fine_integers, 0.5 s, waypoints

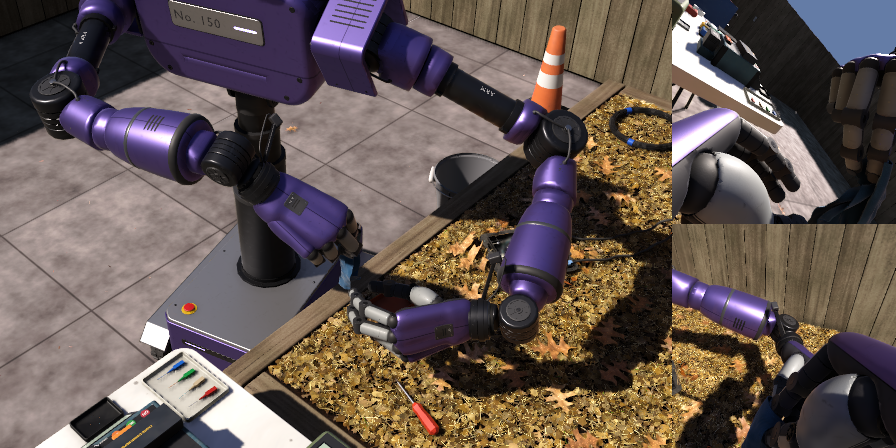R 431 475 892, -49 11 -87, 21 98 0, 0, tips 26 71 219, 42 91 220, 11 92 221, -18 75 98, -39 74 89. L 450 547 775, -33 -92 -21, -94 34 0, 32, tips 26 -53 218, 41 -111 220, 11 -111 219, -17 -70 116, -37 -68 104. Camera 1665 1085 2066, -69 -35 -63, -45 89 0
43106,47497,89222,-2767,-26033,-757,0,2611,7059,21884,4196,9050,22035,1109,9161,22061,-1775,7481,9807,-3862,7367,8923,44981,54683,77507,10713,-15309,8714,3198,2649,-5262,21810,4141,-11083,21956,1087,-11079,21916,-1715,-7027,11567,-3731,-6800,10445

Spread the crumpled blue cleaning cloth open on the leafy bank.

43105,47493,89230,-2767,-26034,-759,0,2815,9208,21180,3879,7938,21626,1010,8027,21531,-1779,7514,9767,-3777,7361,8931,43873,52200,75229,10143,-15909,10667,3174,2670,-5264,21816,4162,-11024,21941,1085,-11089,21913,-1724,-7042,11549,-3673,-6861,10376
